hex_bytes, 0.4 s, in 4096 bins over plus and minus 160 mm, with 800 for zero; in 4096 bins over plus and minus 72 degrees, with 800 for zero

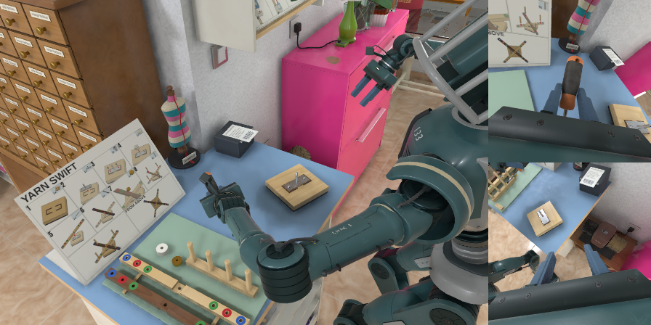R 346 671 1119, -62 77 -16, -24 0 97, 55. L -132 784 810, -29 50 82, 89 -17 43, 30. Base. Camera 909, -4 64 77, 100 6 0

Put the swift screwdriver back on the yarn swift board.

80080080080080080080778360D89E9467A8778FCC800800800
